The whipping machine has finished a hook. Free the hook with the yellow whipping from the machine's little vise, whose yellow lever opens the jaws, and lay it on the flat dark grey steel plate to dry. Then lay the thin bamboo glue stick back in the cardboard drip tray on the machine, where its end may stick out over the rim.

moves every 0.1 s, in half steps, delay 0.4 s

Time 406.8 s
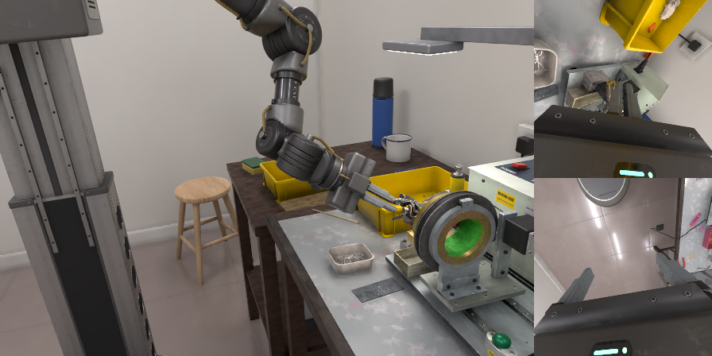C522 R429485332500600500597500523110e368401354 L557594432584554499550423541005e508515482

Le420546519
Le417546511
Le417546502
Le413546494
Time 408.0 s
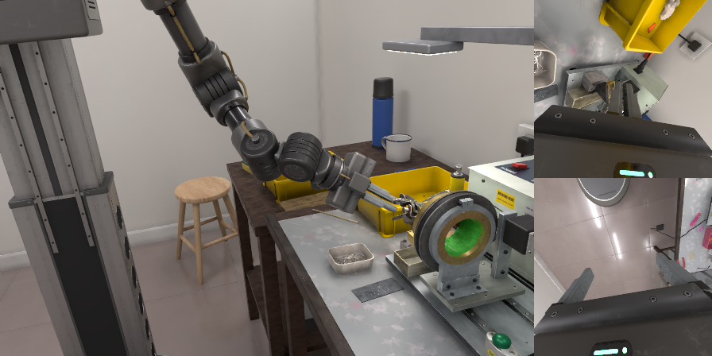C522 R429485332500600500597500523110e368401354 L557594432584554499550423541005e462540483

L480494498507500495500e441520446
L460486490514500491500
L448480482521500489500
L449478472525498488500
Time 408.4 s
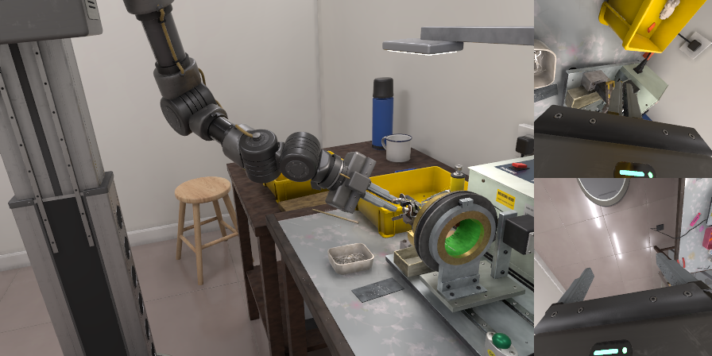C522 R429485332500600500597500523110e368401354 L557594432584554499550423540005e448547472

L474478449529498483500
L502480423535498480500
L524482408537498480500
L531482407536496481500
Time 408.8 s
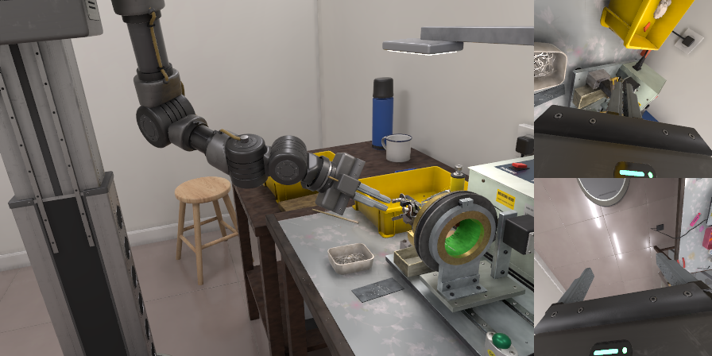C522 R429485332500600500597500523110e368401354 L549591430587549504546417532005e438549464

L531486425533496482500
L530488446532498483500
L530494476530498485500
L534498496528500485500
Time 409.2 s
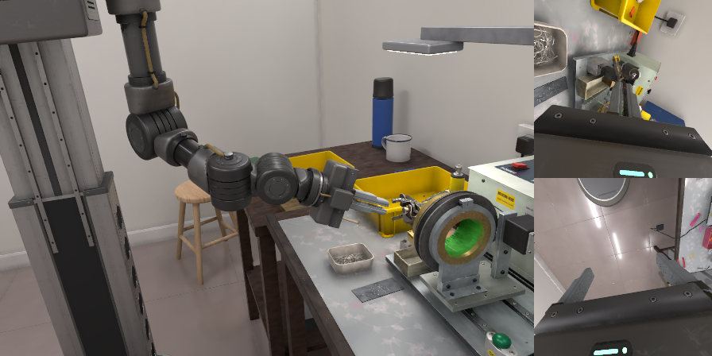C522 R429485332500600500597500523110e368401354 L550587415592536515534407512005e443551444

L533504506523500486500
L529504507518500489500
L516502504511498494500
L506500503
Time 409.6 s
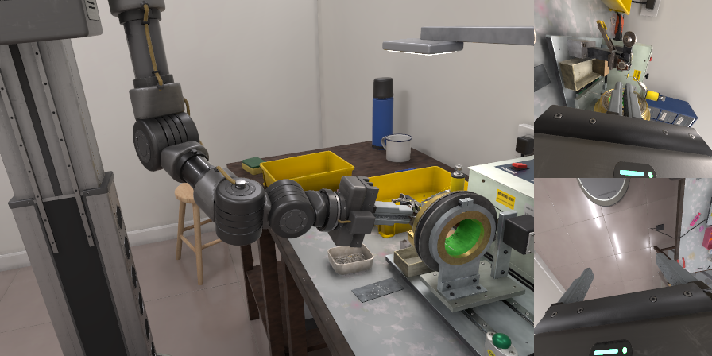C522 R429485332500600500597500523110e368401354 L556586406595521523523403492005e451550431

hold
hold
hold
hold
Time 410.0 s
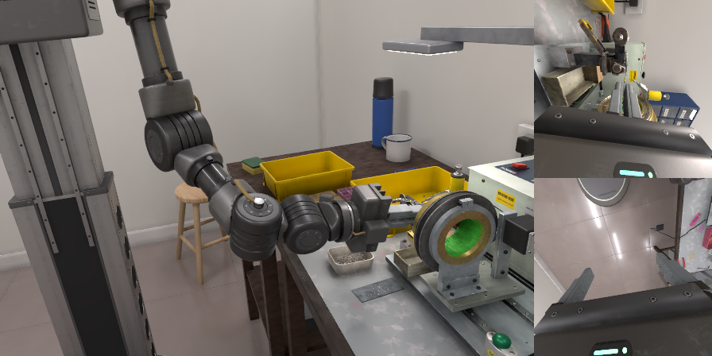C522 R429485332500600500597500523110e368401354 L561586407596512525517403481005e456550428

hold
hold
hold
L503500503
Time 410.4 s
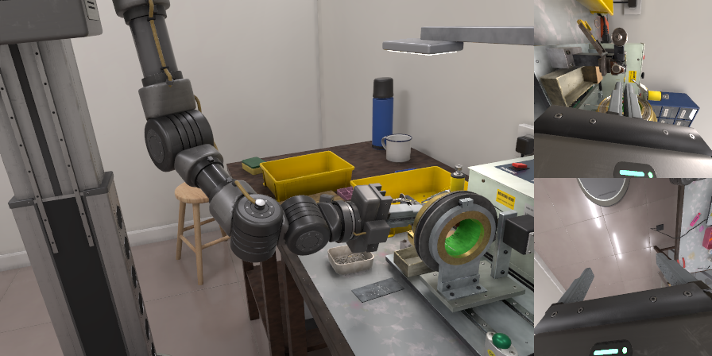C522 R429485332500600500597500523110e368401354 L561586408596512525517403481005e456550428

L509500505
L513502507
L512502505
L507500504
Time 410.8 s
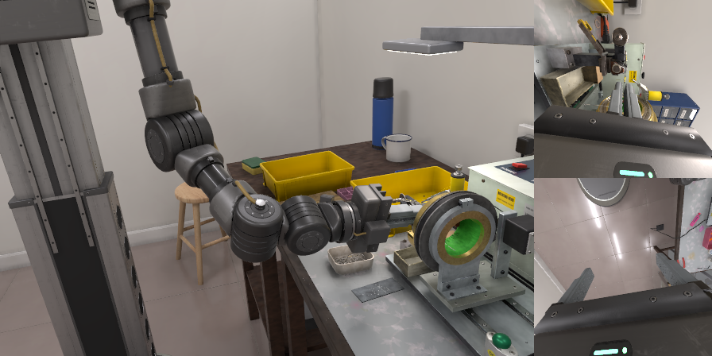C522 R429485332500600500597500523110e368401354 L561586408596512525517403481005e456550428

hold
hold
hold
L500500500500500500495
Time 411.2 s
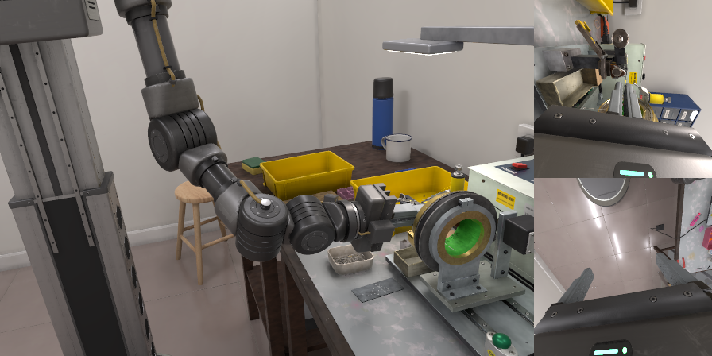C522 R429485332500600500597500523110e368401354 L563587409596512525517403481005e457549428

hold
hold
hold
hold
hold
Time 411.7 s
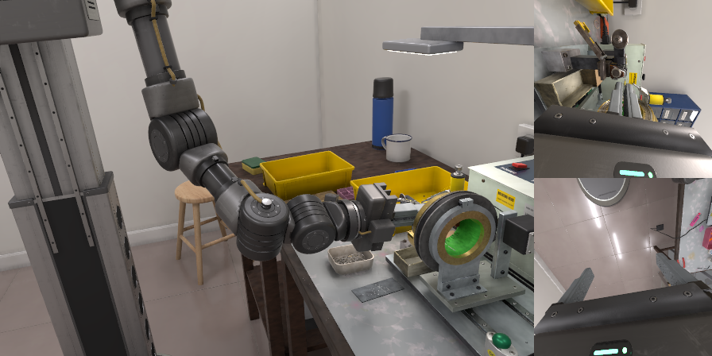C522 R429485332500600500597500523110e368401354 L563586409596512525517403481000e457549429

L501500490
L502500483
L502498477501500501500
L495500479499500504500
L474504481498502514500
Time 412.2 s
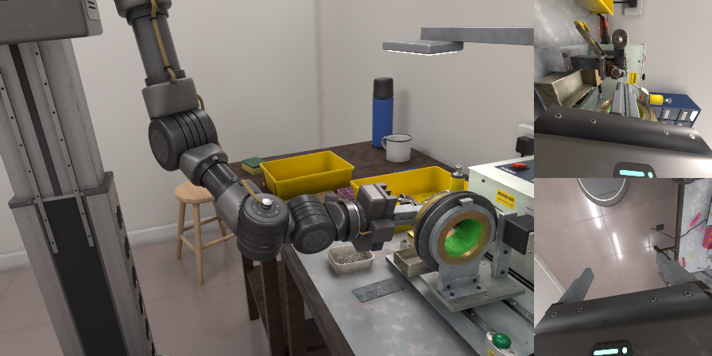C522 R429485332500600500597500523110e368401354 L563587408596512525517403481000e458549428

L454510485495502523500
L447512490501508528500
L450514489504514531500
L459516492510520531500
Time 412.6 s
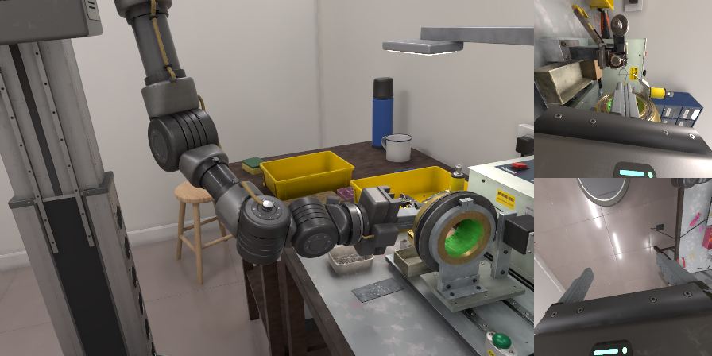C522 R429485332500600500597500523110e368401354 L562587404596516525521404482000e457549426

L464516492510524531500
L470516494511526529500
L470516494513526531500
L469516493513526531500
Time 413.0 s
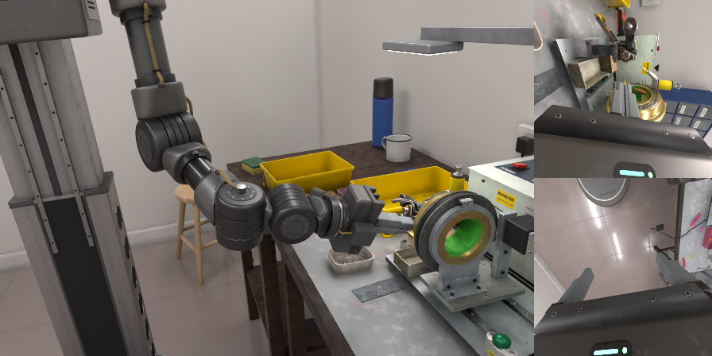C522 R429485332500600500597500523110e368401354 L552589402592534518538410477000e449551433

L469514493511526529500
L467514494511526529500
L470516494511524529500
L470516494511524529500
